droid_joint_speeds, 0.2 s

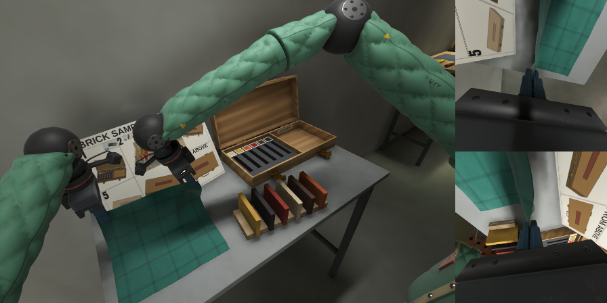R joints 127 -6 -121 85 -52 86 -10, 700 207 135, -2 -35 -94, 99 -14 3, 2. L joints 87 66 -69 104 96 -104 121, 733 442 148, 2 -9 -100, -99 15 -3, 2. Torso joints 459. Camera 242 434 577, 65 -52 -56, -65 -76 -5

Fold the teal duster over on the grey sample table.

[0.11, -0.11, -0.01, 0.44, -0.17, -0.38, 0.58, 1.00, -0.24, 0.44, 0.06, 0.50, -0.09, 0.43, -0.11, 1.00, 0.000]
